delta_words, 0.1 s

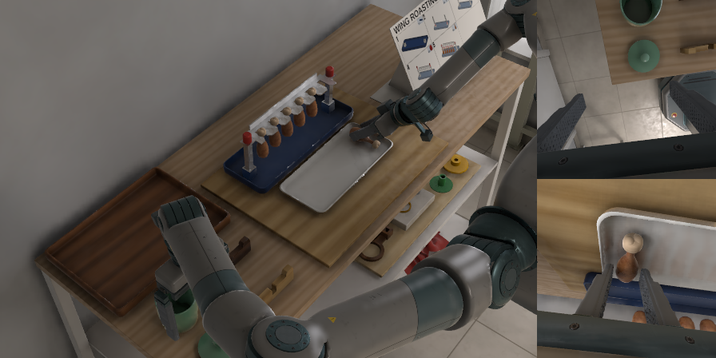R 212 1368 1492, -52 73 44, -64 0 -76, 40. L -169 1173 789, 0 100 0, 66 0 75, 128. Base. Camera 1415, -2 72 69, 100 3 0

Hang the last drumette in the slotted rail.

R left 7 down 9 away 6 tipaway 0 L right 0 tipaway 0 B500500500
